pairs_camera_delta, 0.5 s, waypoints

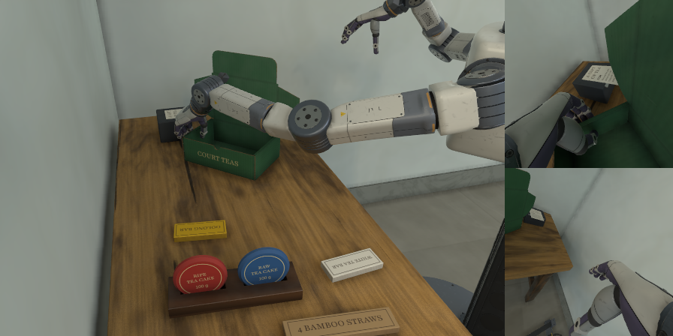R 363 -415 1346, -14 80 58, -82 -42 39, 96, tips 15 -12 123, 21 106 124, 4 106 125, -13 107 122, -28 104 102. L -172 -107 1252, 15 68 72, 88 24 -41, 22, tips 16 -31 122, 21 -68 124, 4 -69 125, -12 -70 122, -27 -72 109. Base. Camera 607, 0 -86 -51

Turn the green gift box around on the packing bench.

R: position x=+0 y=+0 z=+0 thumb thumb_x=+0 thumb_y=+0 thumb_z=+0 index index_x=+0 index_y=+0 index_z=+0 middle middle_x=+0 middle_y=+0 middle_z=+0 ring ring_x=+0 ring_y=+0 ring_z=+0 little little_x=+0 little_y=+0 little_z=+0 | L: position x=+0 y=+2 z=+2 rotation rx=+0.0 ry=-0.1 rz=+0.1 grip=-3 thumb thumb_x=+0 thumb_y=+1 thumb_z=+2 index index_x=+0 index_y=+3 index_z=+1 middle middle_x=+0 middle_y=+5 middle_z=+1 ring ring_x=+0 ring_y=+5 ring_z=+0 little little_x=+0 little_y=+5 little_z=+0 | base forward=+0 left=+0 turn_left=+0.0
